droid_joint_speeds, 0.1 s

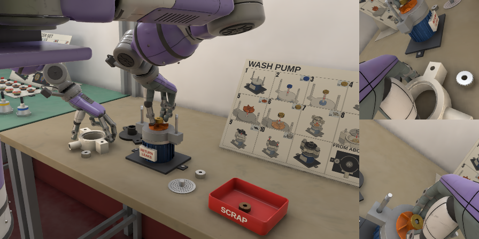R joints 101 20 -111 106 44 -75 103, 469 0 127, 0 -1 -100, 100 -7 0, 28, tips 17 24 124, 24 67 125, 7 67 125, -10 42 58. L joints 91 62 -119 100 96 -18 -28, 417 223 27, 0 1 -100, -57 82 0, 96, tips 15 12 123, 24 -105 124, 6 -107 126, -10 -40 66. Torso joints 521. Base. Camera -167 -525 416, 77 55 -33, 59 -81 3

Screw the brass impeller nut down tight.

[0.23, 0.44, -0.30, -0.04, 0.20, 1.72, -1.94, 0.69, 0.000, 0.000, 0.000, 0.000, 0.000, 0.000, 0.000, 0.000, 0.000, 0.000, -0.001, 0.019, 0.01, 0.00, -0.01, 0.01, -0.03, 0.00, 0.03, 0.00, 0.000, 0.000, 0.000, 0.000, 0.000, 0.000, 0.000, 0.000, 0.000, 0.000, 0.000, 0.000, -0.001, 0.000, 0.000, 0.00]
